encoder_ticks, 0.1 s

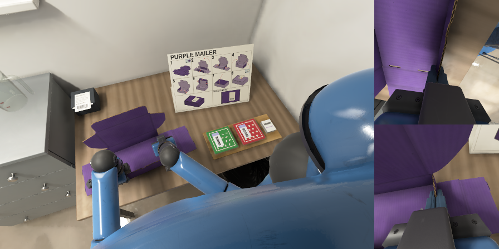R joints -31 -12 107 -25 -59 38, 475 -69 823, 69 0 -72, 0 -100 0, 6. L joints -16 -8 113 0 -106 -74, 373 133 817, 0 0 -100, -100 0 0, 7. Torso joints 689. Base. Camera 89 -28 1599, 46 -21 -86, -42 -91 0
1692,1915,3266,1763,1381,2475,6,1869,1962,3338,2048,846,1201,7,689,0,0,2048

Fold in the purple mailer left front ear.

1692,1917,3258,1761,1386,2478,0,1869,1962,3335,2048,847,1201,46,689,0,0,2048
